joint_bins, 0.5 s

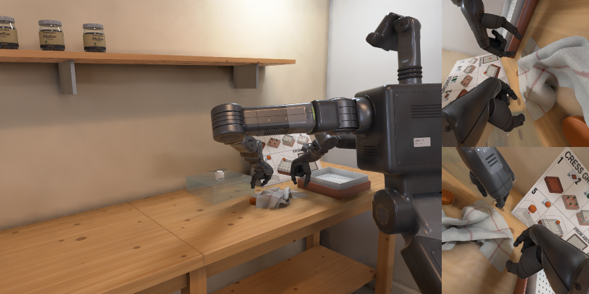R joints 74 -6 -87 96 30 -84 70, 402 198 749, 0 0 -100, 87 49 0, 21, tips 15 22 124, 15 72 125, 6 43 74, -10 40 66, -21 39 60. L joints 83 91 -101 120 76 -21 -43, 434 367 742, 45 21 -87, -43 90 0, 22, tips 15 -21 124, 15 -72 125, 6 -44 74, -10 -40 66, -21 -39 60. Torso joints 181. Base. Camera -889 727 1156, 97 -15 -18, -16 -99 -2

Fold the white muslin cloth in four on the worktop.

121 128 122 123 121 134 129 56 128 128 128 128 128 128 128 128 128 128 128 128 128 128 128 121 122 124 122 117 138 135 59 128 128 128 128 128 128 128 128 128 128 128 128 128 128 128 128 128 128 128
